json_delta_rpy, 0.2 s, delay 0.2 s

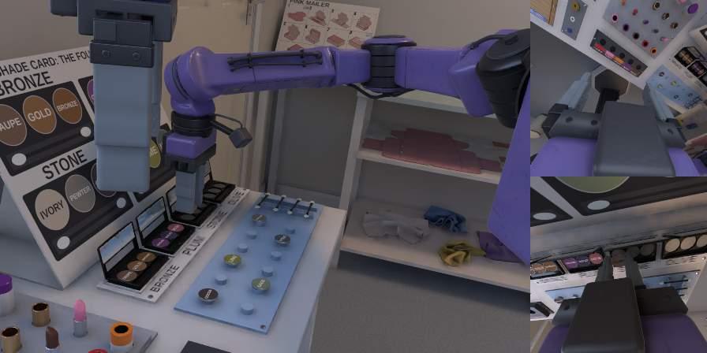R 467 -458 37, -1 0 -100, -40 -92 0, 25. L 514 0 294, 0 0 -100, 0 -100 0, 94. Base. Camera 480 336 409, -16 -92 -37, -99 13 10

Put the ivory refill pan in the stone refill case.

{"right": {"position": {"x": 0.5, "y": -0.1, "z": -4.8}, "rotation": {"roll": 0.2, "pitch": 0.1, "yaw": 0.5}, "grip": 0.24}}
